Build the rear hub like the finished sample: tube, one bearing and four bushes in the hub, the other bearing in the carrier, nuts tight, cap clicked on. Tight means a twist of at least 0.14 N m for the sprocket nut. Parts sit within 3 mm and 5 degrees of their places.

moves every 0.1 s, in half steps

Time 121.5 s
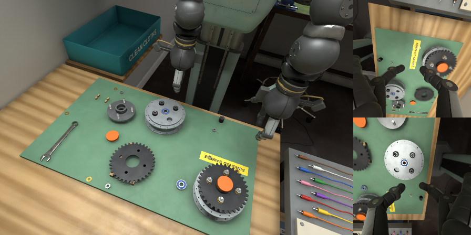C550 R511610380500600501526499597029t500476644i523602629m500523647r477603629e451500398 L566602333500600500473500404032t500526645i523397629m500476646r477400632e633502347

R462502503 L497512521500518500500
R433506504 L493526541500534500500
R410510506 L490538558500548500500
R397512508e427510564 L489546570500556500500
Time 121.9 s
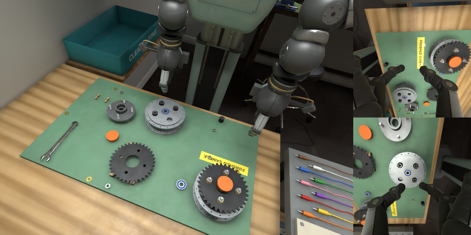C550 R498611381500600501526499597029t500476644i523602629m500523647r477603629e441502406 L565608340500600500451500413032t500526645i523397629m500476646r477400632e631503346

R393510505e431512569 L490550576500562500500
R395510504498500501500e433522573 L491552578500564500500
R395512504e430538576 L493554577501566502500
R393512505e438540574 L493554577501566502500e458540478
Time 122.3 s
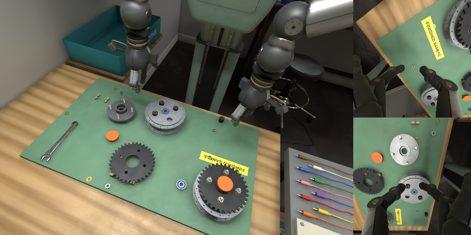C550 R476614382500600500526500597029t500476644i523602629m500523647r477603629e425507422 L563620356500600500416500445032t500526645i523397629m500476646r477400632e624508342

R393512505e453530572 L491552578501566502500e454554474
R396512506e460528568 L492552575500564500500
R398510505e464540564 L495550571500560500500
R395510504 L494546565500556500500
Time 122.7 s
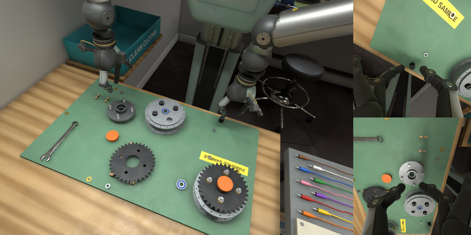C550 R452617383500600500526500597029t500476644i523602629m500523647r477603629e416515438 L561631372500600500400500491032t500526645i523397629m500476646r477400632e611518337

R398510505 L495538549501544502500
R400510504 L500534531501526502500
R412508503 L503526514
R436506502 L504514503500502500500
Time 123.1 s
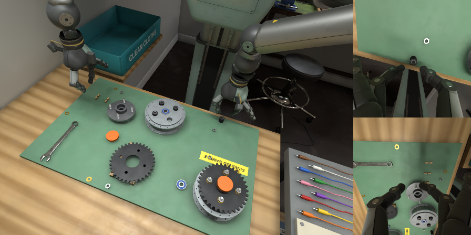C550 R430620384501600500526499597029t500476644i523602629m500523647r477603629e412520448 L560639379500600500401500513032t500526645i523397629m500476646r477400632e603525336

R459502502
R483500502 L503500501
hold
hold
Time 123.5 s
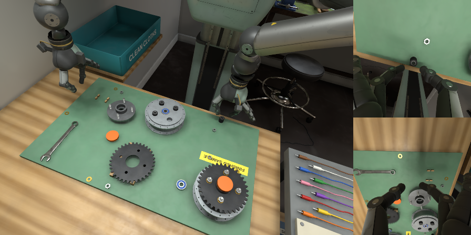C550 R424621384500600500526500597029t500476644i523602629m500523647r477603629e412521450 L560640379500600500401500513032t500526645i523397629m500476646r477400632e603526336

hold
hold
R503496501
R504496500
R506496499
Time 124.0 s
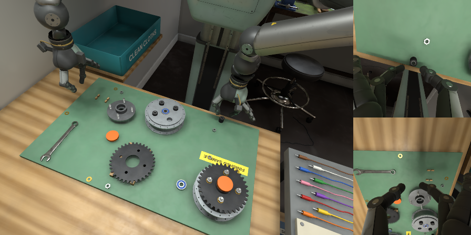C550 R425620384500600500526500597029t500476644i523602629m500523647r477603629e412521450 L560640379500600500401500513032t500526645i523397629m500476646r477400632e603526336

hold
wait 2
Rt500496502m500504501
Rt500476504m500524503
Rt500447497m500547500
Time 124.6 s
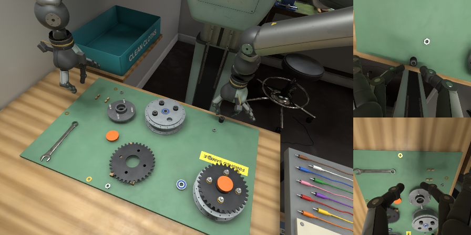C550 R425620384500600500526500597042t500470646i523602629m500530648r477603629e412521450 L560640379500600500401500513032t500526645i523397629m500476646r477400632e603526336

Rt500433484i500500499m500563487
Rt500444478m500554480
Rt500465481m500535481
Rt500482487
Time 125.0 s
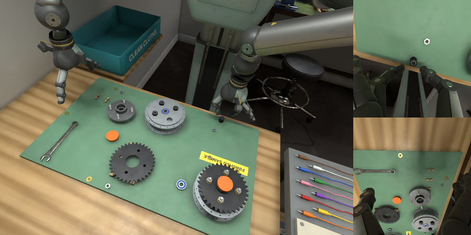C550 R425620384500600500526500597126t500406632i523601629m500595634r477603629e412521450 L560640379500600500401500513032t500526645i523397629m500476646r477400632e603526336

Rt500494494
Rt500496496
Rt500495495
Rt500499499i500498501m500498501r500498501 L501500502
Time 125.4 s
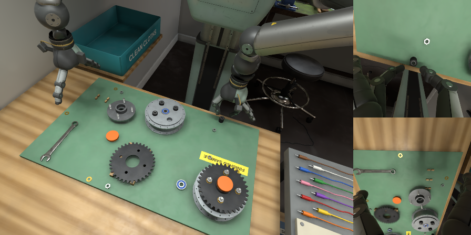C550 R425620384500600500526500597126t500400627i523601629m500601629r477603629e412521450 L560640379500600500401500513032t500526645i523397629m500476646r477400632e603526336

Rt500504504i500494504m500494504r500494504 L500512500
Rt500508507i500491505m500491505r500490505 L499524498t500499500m500501500r500497497e501532497
Rt500511509i500489507m500489507r500489506 L499530498t500496500m500504500e503536496
Rt500512509i500489507m500489507r500490506 L500530500e501534497
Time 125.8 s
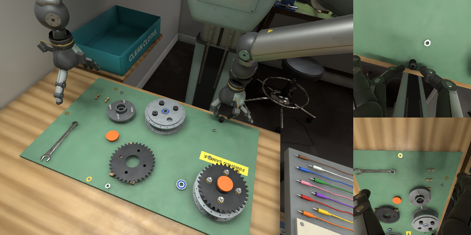C550 R425620384500600500526500597126t500405632i523592635m500592635r477592635e412521450 L560644379500600501401500513030t500525645i523397629m500477646r477400632e603531336

Rt500511509i500489508m500489508r500490507 L503518501t500496500m500504500r500497497e497518499
Rt500510507i500489507m500489507r500489507 L503506501498500501500t500496500m500504500
Rt500511507i500488507m500488507r500488507 Lt500496500m500504500
Rt500508504i500490505m500489505r500488506 Lt500496500m500504500
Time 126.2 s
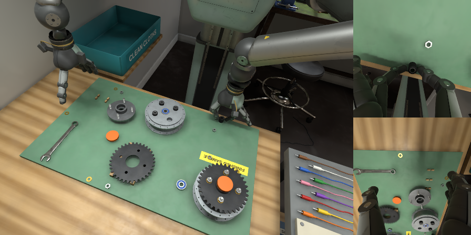C550 R425620384500600500526500597126t500417641i523579644m500579644r477580643e412521450 L560647379500600500401500513021t500520645i523397629m500482646r477401632e602533335

Rt500505503i500496503m500496503r500497503 Lt500496500m500504500
Rt500503502i500497501m500497501r500498502 Lt500496500m500504500
Rm500498501r500497501 Lt500495498i500502502m500509497r500498498
Rt500504502i500498500 Lt500488495i500504504m500519491r500501500
